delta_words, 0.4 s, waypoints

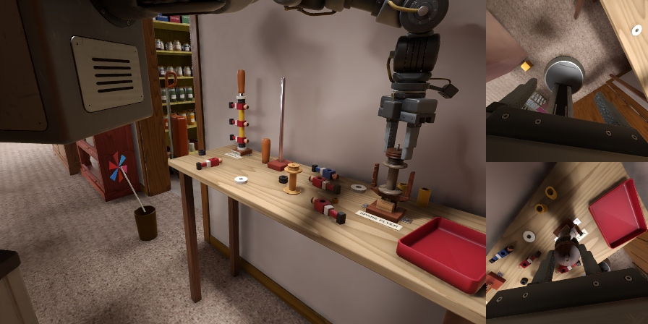R 356 177 583, 0 100 0, 20 0 -98, 45. L -322 14 624, 0 100 0, 99 0 -15, 110. Camera 1081, 0 33 95, 100 1 0

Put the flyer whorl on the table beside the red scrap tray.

R left 1 up 3 ccw 28 close 10 L left 1 tipaway 0
